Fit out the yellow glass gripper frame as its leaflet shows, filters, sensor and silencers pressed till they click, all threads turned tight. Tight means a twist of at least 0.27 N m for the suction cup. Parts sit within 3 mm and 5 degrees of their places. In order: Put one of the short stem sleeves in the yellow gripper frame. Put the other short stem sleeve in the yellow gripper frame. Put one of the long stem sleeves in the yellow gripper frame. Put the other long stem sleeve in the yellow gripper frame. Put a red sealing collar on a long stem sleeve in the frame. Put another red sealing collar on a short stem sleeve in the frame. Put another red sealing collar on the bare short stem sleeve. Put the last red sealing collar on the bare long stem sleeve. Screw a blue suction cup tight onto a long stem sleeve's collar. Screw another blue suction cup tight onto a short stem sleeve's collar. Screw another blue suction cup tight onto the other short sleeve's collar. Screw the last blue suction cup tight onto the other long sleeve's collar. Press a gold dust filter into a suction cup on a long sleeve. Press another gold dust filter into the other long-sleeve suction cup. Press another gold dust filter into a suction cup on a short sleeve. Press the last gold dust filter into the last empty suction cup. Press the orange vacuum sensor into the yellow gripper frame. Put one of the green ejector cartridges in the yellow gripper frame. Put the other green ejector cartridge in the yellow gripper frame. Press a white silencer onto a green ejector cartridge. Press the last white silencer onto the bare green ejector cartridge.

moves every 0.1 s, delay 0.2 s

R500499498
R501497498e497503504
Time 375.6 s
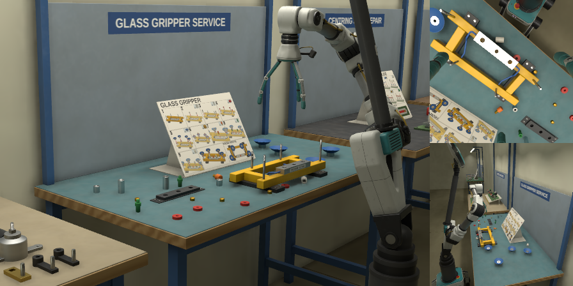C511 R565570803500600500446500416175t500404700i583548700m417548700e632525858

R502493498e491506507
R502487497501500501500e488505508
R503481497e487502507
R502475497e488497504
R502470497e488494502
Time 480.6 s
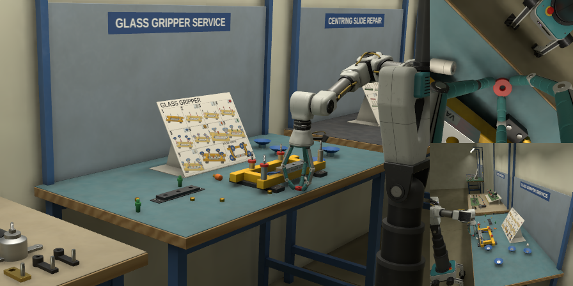C511 R576640781500600500456500410026t500483699i518510699m483510699e646540834

hold
R500492499
R500483499
R502470504
R505462510
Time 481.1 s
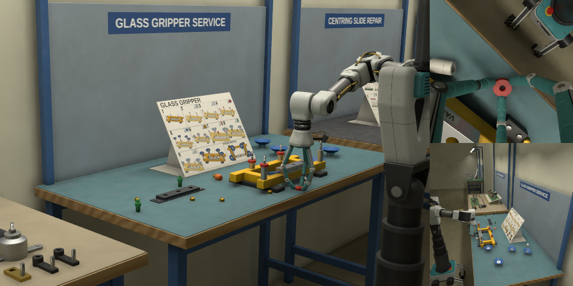C511 R576640781500600500456500410025t500483699i518510699m483510699e646540834

R511460523
R517462536
R522467546e552483506
R524471551e554486504
R524473553e554490502
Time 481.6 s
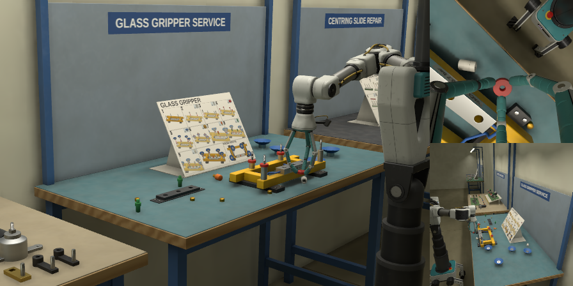C511 R579625788500600500456500410025t500483699i517510699m483510699e655532836

R524475553e551495500
R524475553e548497498
R524475553e543497496
R524474553
R524475552
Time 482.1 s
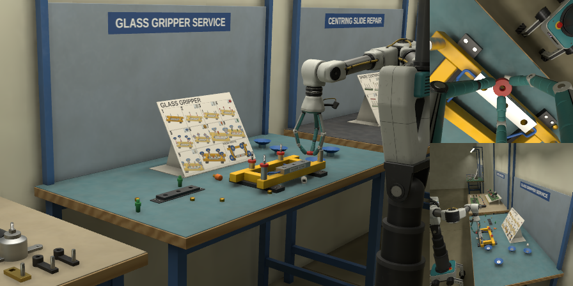C511 R590614812500600500456500410025t500483699i517510699m483510699e678528836

R523476550
R521480545
R517490534
R511501523
R506505511
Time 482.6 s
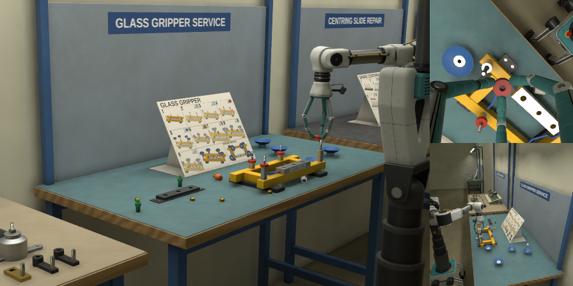C511 R601604834500600500456500410025t500483699i517510699m483510699e693528834

R502503504
hold
hold
hold
R500504498e501500500
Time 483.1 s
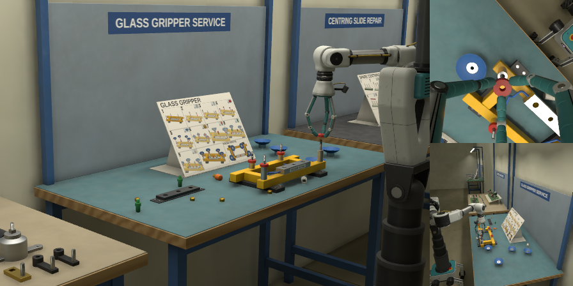C511 R604605841500600500456500410025t500483699i517510699m483510699e695530833

R500508498e501500500
R500511498
R500512498
R500516498
R500520498
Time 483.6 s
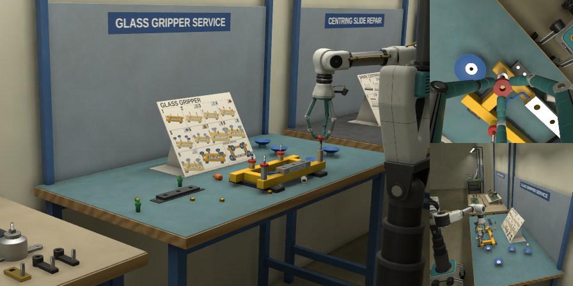C511 R604608841500600500456500410025t500483699i517510699m483510699e695529834

R500522498
R500521498t500504499i493497498m506497498
R500514499t500501500i498499500m502499500
Rt500499500i501500500m499500500
Rt500499500i501501500m499501500
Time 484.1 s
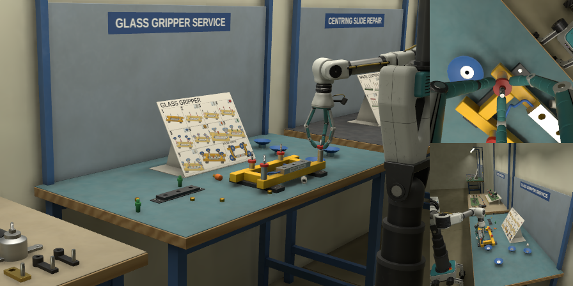C511 R604617841500600500456500410025t500483699i517510699m483510699e694532834

Rt500498500i502501500m498501500
Rt500498500i502501500m498501500
Rt500497500i503501500m497501500
Rt500496500i501501500m498501500
Rt500496500
hold
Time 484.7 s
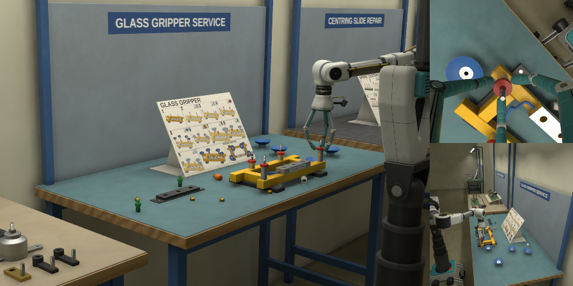C511 R604618841500600500456500410033t500479699i521512699m480512699e694533834

hold
hold
R500487498
R500476501500499500500t500497500i503501500m497502500
R499469513500495500500t500491500i508504500m492505500
R499472527500489500500t500486500i512507500m488507500
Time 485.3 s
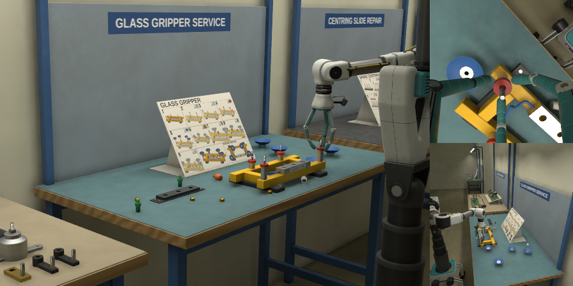C511 R604616841500600500456500410036t500475699i521513699m479512699e694533834

R498492541500480500500t500484500i514508500m486508500e493495501
R498515547500473500500t500483500i515509500m485509500e489503503
R498536541500472500500t500486500i513507500m487507500e487510504
R499546530501475500500t500492500e488515504
R500544516501483500500
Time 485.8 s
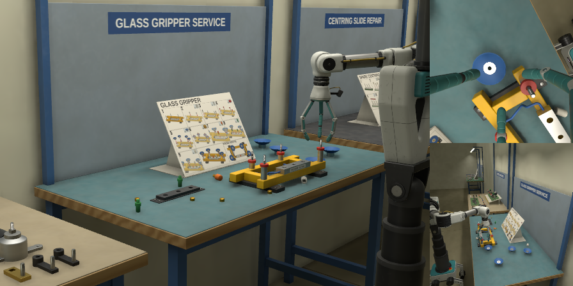C511 R603613855500600499479499402080t500453699i540523700m460523700e693531834

R501535506
R500520501
hold
hold
hold
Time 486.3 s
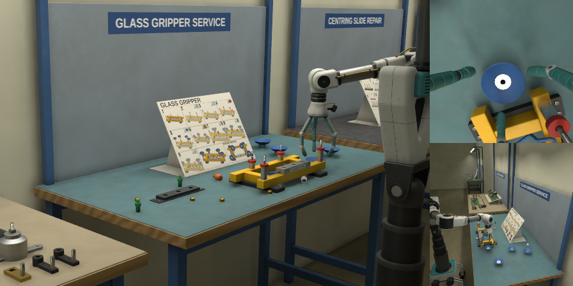C511 R603628862501600500498500400091t500448699i545526700m455526699e689536835

hold
R500504496
R499510494
R499516494
R499519495
R500520497
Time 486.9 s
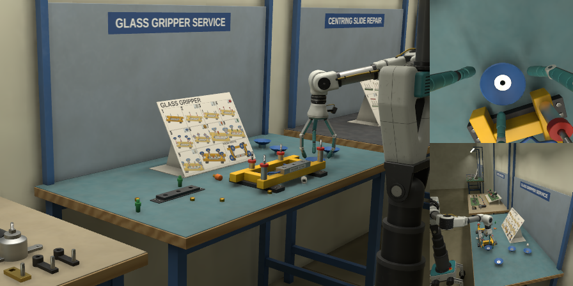C511 R603630861500600500498500400091t500448699i545526700m455526699e689536836

R500518498
R500511498
R500505499
R500500499
Rt500503500i497499500m503499500
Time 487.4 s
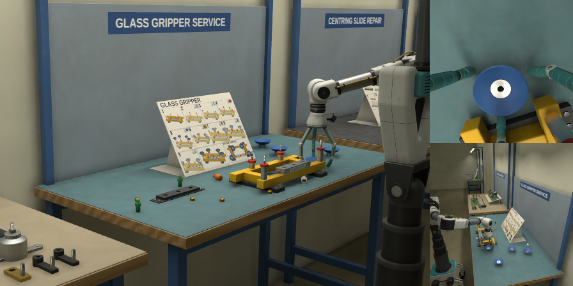C511 R603638860501600500498500400091t500448699i545526700m455526699e687539836

Rt500509500i493496500m507496500
Rt500506500i496498500m504498500
Rt500505500i494496500m506496500
Ri498499500m502499500
Rt500505500i496498500m504497500
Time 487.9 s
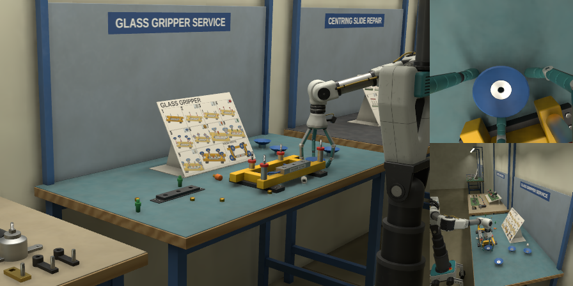C511 R603639860500600500498500400079t500455699i540523700m460523700e688540836

Rt500502500
Rt500507499i491495499m509495499
Rt500501500i499500500m501500500
Rt500505499i495497499m506497499
Rt500498501i502501501m498502501
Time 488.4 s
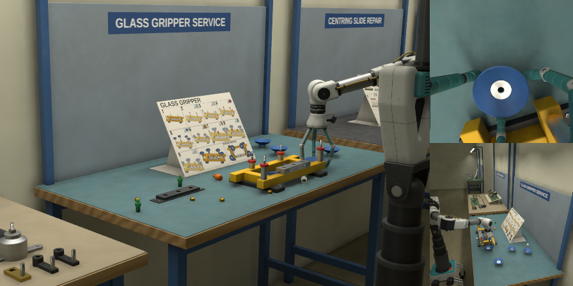C511 R603639860500600500498500400068t500460699i535520699m465520699e688540836

hold
hold
R500492498m499500500
R500485498
R500480499
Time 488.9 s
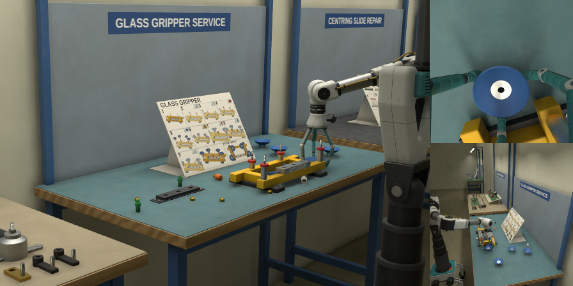C511 R603639860500600500498500400066t500460700i534520700m466520700e688540836

R500476499e504491499
R500469498e504490499
R500460497e507487499
R500449495500500500500e508485497
R501441491e508483497
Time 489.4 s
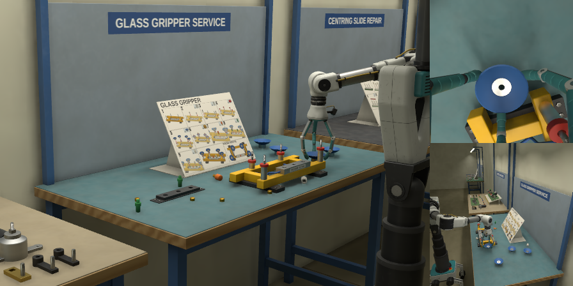C511 R603629860500600500498500400067t500460700i534520700m466520700e689537835

R501440480e511482496
R502444468
R503454458
R503466455
R502483462
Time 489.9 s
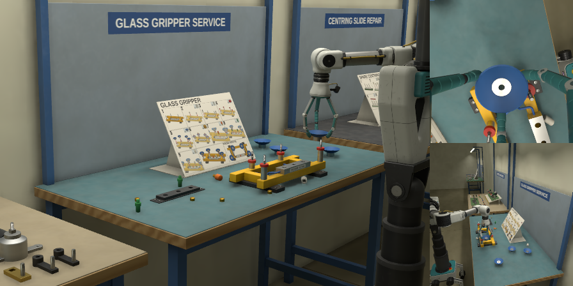C511 R603606853499600500498500400067t500460700i534520700m466520700e693530834

R502497472
R501503484
hold
hold
hold
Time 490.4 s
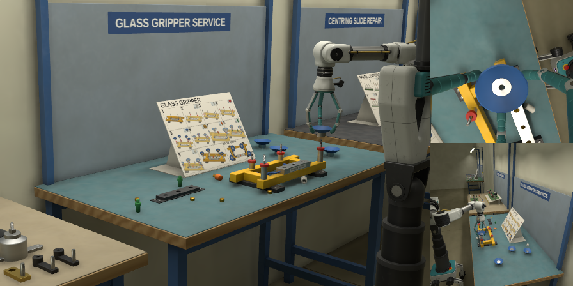C511 R604601840500600500498500400067t500460700i534520700m466520700e695528833

hold
R501503499
R501507499
R501509499
R500509499
R500512498
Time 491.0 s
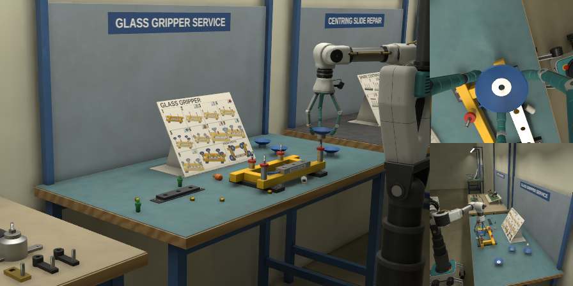C511 R604603840500600500498500400067t500460700i534520700m466520700e695528833

R500516498
R500518498
R500517498
R500511499
R500505498
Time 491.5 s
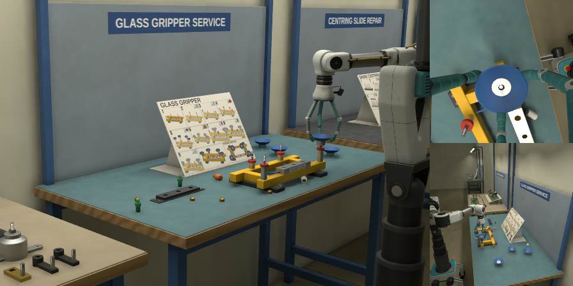C511 R604610840500600500498500400067t500460700i534520700m466520700e695531834

hold
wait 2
Rt500498500i502501500m498501500
Rt500493500i507504500m493504500
Rt500490500i509505500m491505500
hold
